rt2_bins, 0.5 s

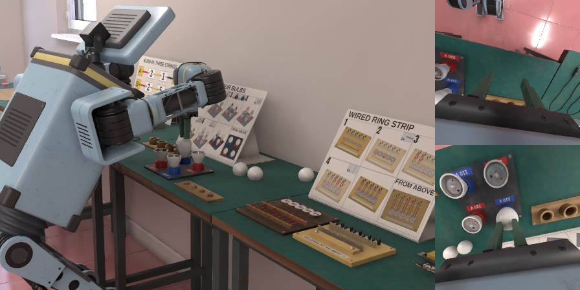R 508 52 115, 0 1 -100, 7 100 1, 20. L 370 259 133, 1 0 -100, 7 100 0, 60. Base. Camera -689 -1739 603, 58 78 -24, 80 -60 1

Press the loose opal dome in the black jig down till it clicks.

0 140 102 161 127 128 119 116 128 128 128 128 128 128 116 128 128 128
